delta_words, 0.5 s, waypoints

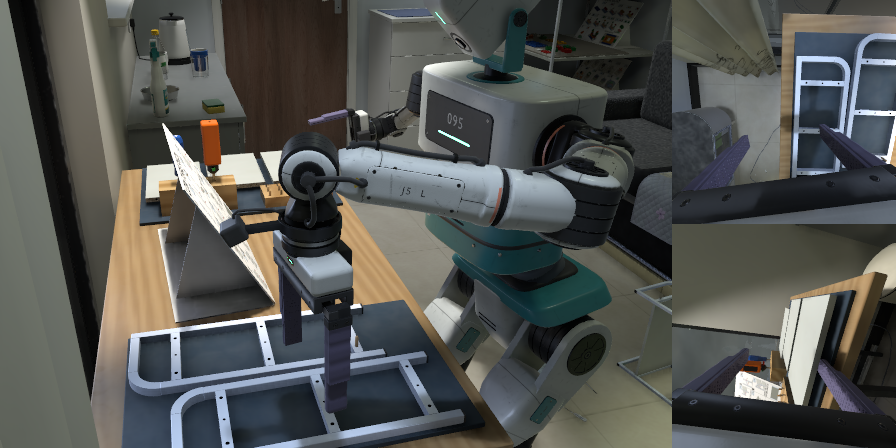R -58 590 1789, -93 13 -34, 12 99 5, 127. L -28 488 623, 0 100 0, -41 0 91, 128. Base. Camera 675, 0 43 90, 100 0 0

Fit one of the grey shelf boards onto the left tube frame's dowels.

R left 48 down 1 near 18 tipaway 0 open 1 L right 0 B500500500
